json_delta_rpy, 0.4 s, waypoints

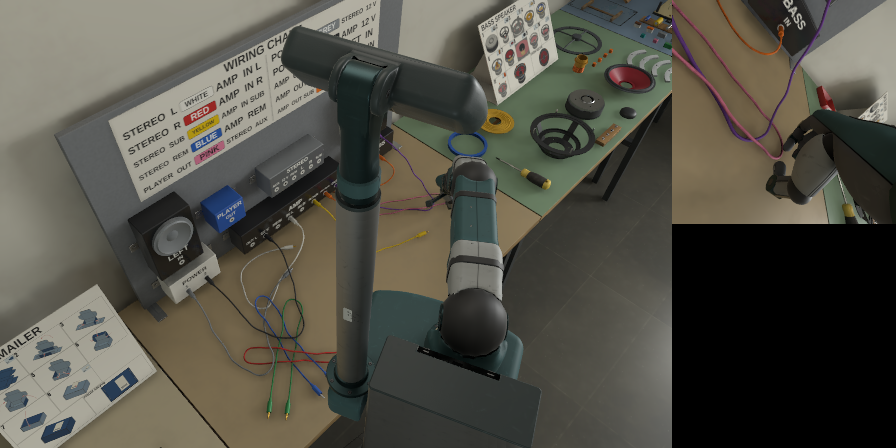R 755 159 15, 13 -22 -97, 85 53 -1, 11, tips 18 29 106, 17 65 108, 6 44 74. Base. Camera -473 30 1326, 59 24 -77, 38 -93 0

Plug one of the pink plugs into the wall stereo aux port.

{"arm": {"position": {"x": -1.3, "y": 2.0, "z": -19.1}, "rotation": {"roll": -0.1, "pitch": -0.1, "yaw": -0.1}, "grip": 0.04, "thumb": {"thumb_x": 0.0, "thumb_y": 5.0, "thumb_z": 0.0}, "index": {"index_x": 1.0, "index_y": -5.0, "index_z": 0.0}, "middle": {"middle_x": -0.3, "middle_y": 0.1, "middle_z": 0.6}}}
